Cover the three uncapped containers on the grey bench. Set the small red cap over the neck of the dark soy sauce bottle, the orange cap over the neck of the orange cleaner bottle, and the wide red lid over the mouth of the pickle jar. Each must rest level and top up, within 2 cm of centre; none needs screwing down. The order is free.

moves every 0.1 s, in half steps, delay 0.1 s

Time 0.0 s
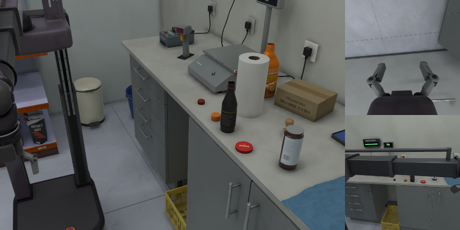C530 R416622397499600500593500537070e406574420

hold
R507500508499504498500
R520500518497508497500
R539500532494516496500
R556498548493524494500
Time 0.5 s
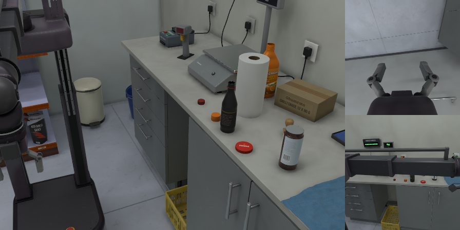C530 R419622400501600498594500533070e407574423

R570498560494528491500
R576498564494530490500
R577498566493530488500
R579496567495530487500
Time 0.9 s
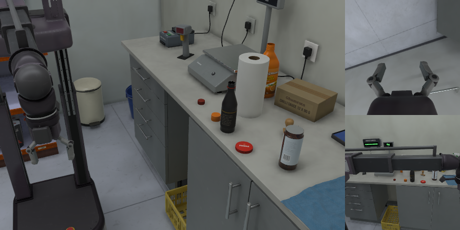C530 R434622413507599492599494512070e417574437

R578496565496532484500
R578496565496532484500
R577496566498530484500
R577494566500530483500
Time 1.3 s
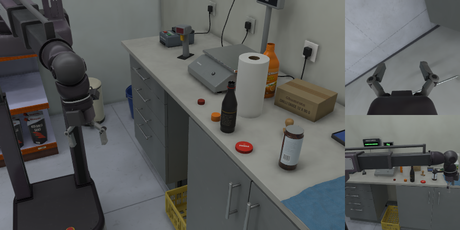C530 R452621428515598486598483488070e429574453

R577494566501530482500
R579494567501530482500
R578494565503530481500
R577492566505528481500
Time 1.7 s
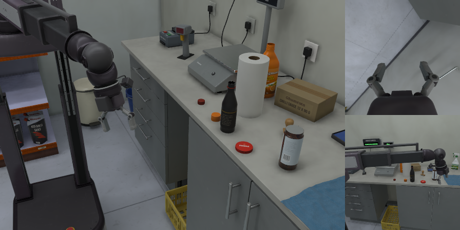C530 R469620443524595482590471466070e440574469

R577492566507528480500
R577492566507528480500
R577490566507528480500
R577490566509528479500
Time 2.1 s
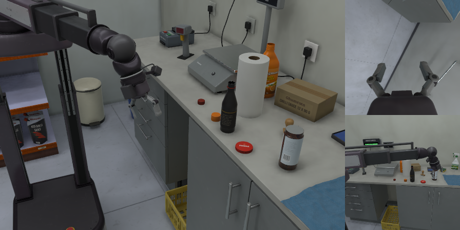C530 R486618458534592480575461446070e450574483

R576490564511526480500
R575490562513526479500
R575490562513526479500
R573488563513524479500
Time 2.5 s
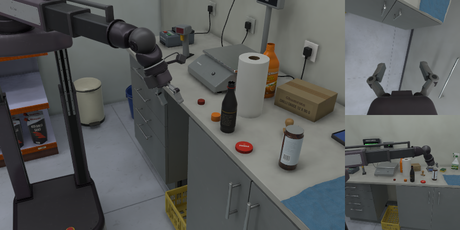C530 R503616472543588480555456429070e461574496

R573488563515524479500
R571488562518524480500
R570488560518524480500
R572488561518524480500
